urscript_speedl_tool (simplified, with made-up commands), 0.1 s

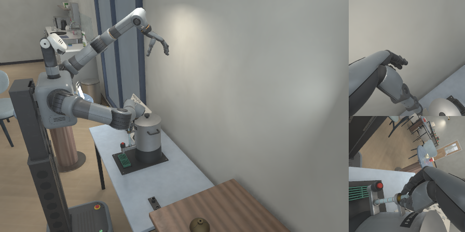R -293 843 1403, 9 95 31, -94 -2 34, 7, tips 17 34 124, 24 57 125, 6 56 125, -13 41 60. L -92 336 1439, 0 100 0, -93 0 -38, 96, tips 17 13 122, 29 -106 123, 6 -107 125, -18 -107 121. Base. Camera 1115, 1 46 89, 100 -2 0

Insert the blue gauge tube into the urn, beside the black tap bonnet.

right: speedl(in_tool([0.000, 0.000, 0.000, 0.00, 0.00, 0.00]), a=5)
right: rq_move(236)
right: set_thumb([0.000, -0.030, 0.000])
right: set_index([0.000, 0.021, 0.001])
right: set_middle([0.000, 0.028, 0.009])
right: set_ring([0.000, 0.000, 0.000])
left: speedl(in_tool([0.000, 0.000, 0.000, 0.00, 0.00, 0.00]), a=5)
left: rq_move(0)
left: set_thumb([0.000, 0.000, 0.000])
left: set_index([0.000, 0.000, 0.000])
left: set_middle([0.000, 0.000, 0.000])
left: set_ring([0.000, 0.000, 0.000])
set_base([0.000, 0.000, 0.00])
